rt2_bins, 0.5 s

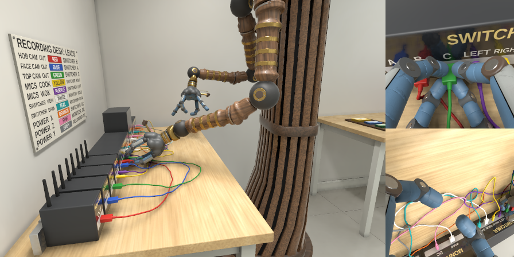R 395 -237 165, 12 46 -88, 63 65 42, 33, tips 0 -27 163, 144 0 159, 0 26 163, -146 0 158. L 664 175 44, 88 18 -43, 42 -73 54, 18, tips 0 18 178, 17 1 177, -2 -20 179, -17 -2 178. Base. Camera 335 1179 436, 3 -97 -25, -100 -2 -3

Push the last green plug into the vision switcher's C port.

0 129 128 128 128 128 128 212 128 128 128 128 128 128 128 128 128 128 128 128 122 126 132 128 128 128 250 128 136 132 138 129 135 128 117 135 117 128 134 128 128 128
